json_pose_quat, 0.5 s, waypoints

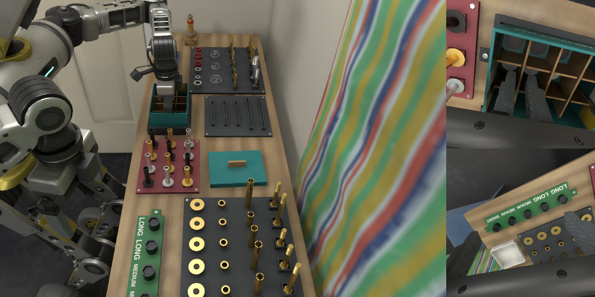R 342 -306 270, 0 0 -100, 0 100 0, 110. L 338 195 63, 0 0 -100, -21 98 0, 14. Base. Camera 619 -617 777, -9 68 -72, 99 17 4
{"right": {"position": [0.342, -0.306, 0.270], "rotation": [0.000, 0.000, -1.000, 0.000], "gripper": 0.110}, "left": {"position": [0.338, 0.195, 0.063], "rotation": [0.001, 0.105, -0.994, 0.002], "gripper": 0.014}, "base": [0.000, 0.000, 0.000]}

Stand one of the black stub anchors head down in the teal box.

{"right": {"position": [0.342, -0.307, 0.270]}, "left": {"position": [0.328, 0.139, 0.121], "rotation": [-0.001, 0.106, -0.994, 0.003], "gripper": 0.027}}
